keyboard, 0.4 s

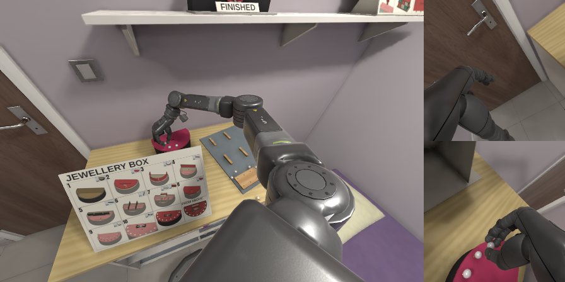R -221 498 494, -1 100 -1, -87 -1 -49, 6, tips 15 35 124, 24 55 126, 6 56 125, -10 41 59, -21 41 54. L -734 346 82, 1 100 -1, 35 -1 -94, 96, tips 15 13 123, 23 -104 125, 6 -106 126, -10 -40 66, -21 -39 59. Base. Head -47 43. Camera 627, 2 70 71, 100 -2 0

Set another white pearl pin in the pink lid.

R> a16 f20 w4 q1 x6 L> s1
